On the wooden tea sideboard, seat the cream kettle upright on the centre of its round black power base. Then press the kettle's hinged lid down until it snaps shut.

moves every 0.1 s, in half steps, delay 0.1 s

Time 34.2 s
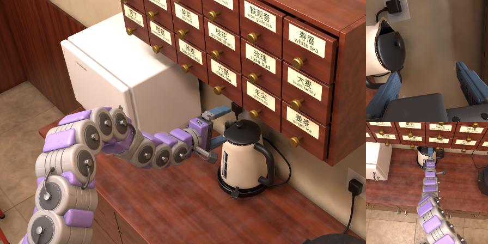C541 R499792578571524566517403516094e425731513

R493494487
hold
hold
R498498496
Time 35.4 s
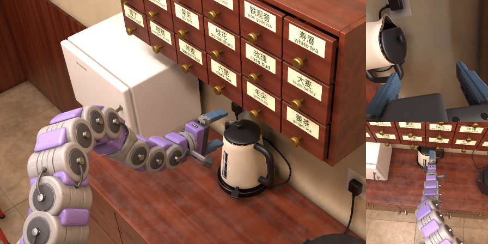C541 R497791574571524566517403516094e423729512

hold
hold
hold
hold
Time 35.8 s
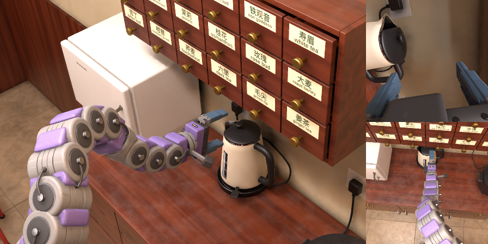C541 R497791574571524566517403516094e423729512

done
